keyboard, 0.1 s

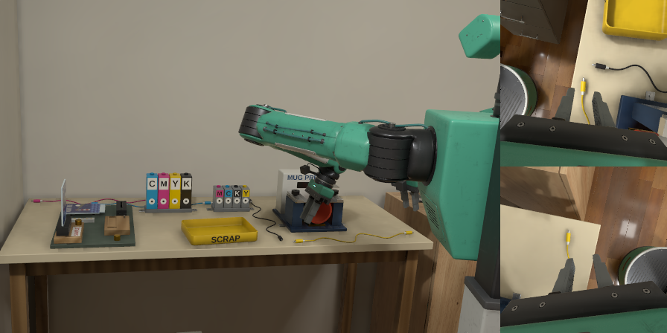R 580 510 1793, 28 94 18, 57 -1 -82, 31. L 216 549 1713, -38 92 -10, -25 0 97, 30. Base. Camera 637, 1 22 98, 100 -6 0

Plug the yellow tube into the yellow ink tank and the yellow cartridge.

R> d2 f14 w13 e3 l1 L> f6 w1 q1
